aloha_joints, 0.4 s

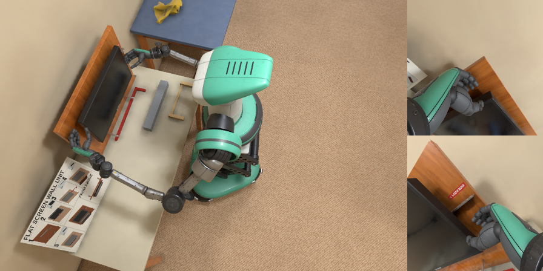R joints 10 23 14 88 99 -37 3, 591 -313 971, 51 85 -12, 86 -49 15, 37, tips 15 20 125, 21 72 125, 4 72 125, -12 74 122, -27 75 109. L joints 46 46 -34 85 -62 21 -147, 664 178 1130, 27 -96 5, -96 -27 3, 38, tips 15 -20 124, 21 -73 125, 4 -73 126, -13 -73 122, -27 -75 109. Torso joints 286. Base. Camera 25 576 2302, 6 -35 -93, -99 -13 -2
[0.800, 0.795, -0.590, 1.476, -1.083, 0.360, -2.558, 0.39, 0.015, -0.020, 0.124, 0.021, -0.073, 0.125, 0.004, -0.073, 0.126, -0.013, -0.073, 0.122, -0.027, -0.075, 0.109, 0.173, 0.395, 0.245, 1.534, 1.723, -0.651, 0.056, 0.38, 0.015, 0.020, 0.125, 0.021, 0.072, 0.125, 0.004, 0.072, 0.125, -0.012, 0.074, 0.122, -0.027, 0.075, 0.109, 0.286, 0.000, 0.000, 0.000]

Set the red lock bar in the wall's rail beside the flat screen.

[0.796, 0.804, -0.583, 1.481, -1.079, 0.363, -2.557, 0.40, 0.015, -0.020, 0.124, 0.021, -0.073, 0.125, 0.004, -0.073, 0.126, -0.013, -0.074, 0.122, -0.027, -0.075, 0.109, 0.169, 0.395, 0.253, 1.531, 1.737, -0.675, 0.023, 0.37, 0.015, 0.022, 0.125, 0.021, 0.072, 0.126, 0.005, 0.072, 0.125, -0.012, 0.073, 0.122, -0.027, 0.075, 0.109, 0.286, 0.000, 0.000, 0.000]
